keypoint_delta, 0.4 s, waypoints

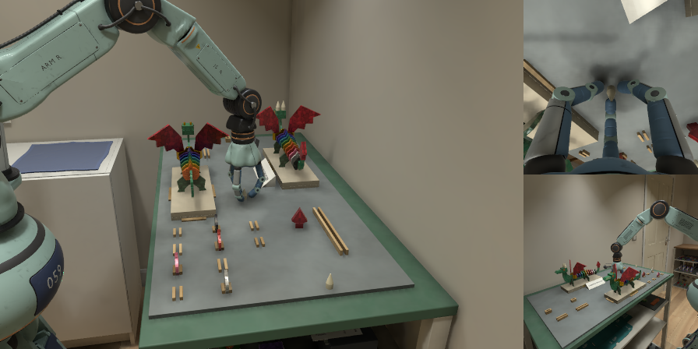R -44 488 1018, 1 100 0, 65 -1 -76, 24, tips 0 -20 147, 17 10 146, -17 10 147. Base. Camera 514, 0 39 92, 100 -1 0

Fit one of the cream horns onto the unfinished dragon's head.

R500500500509499489491500511t500509499i494497500m508495499 B500500500
